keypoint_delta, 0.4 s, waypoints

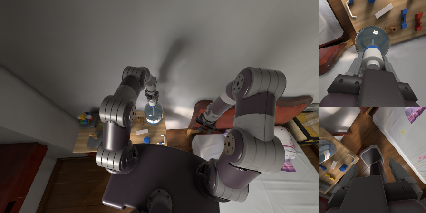R 274 709 293, 0 100 -1, 86 0 -52, 94. L -59 753 536, 0 100 0, -89 0 45, 55. Base. Camera 1796, 0 84 54, 100 0 0

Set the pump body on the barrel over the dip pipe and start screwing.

R500500499 L500515499510499497493499505 B500500500
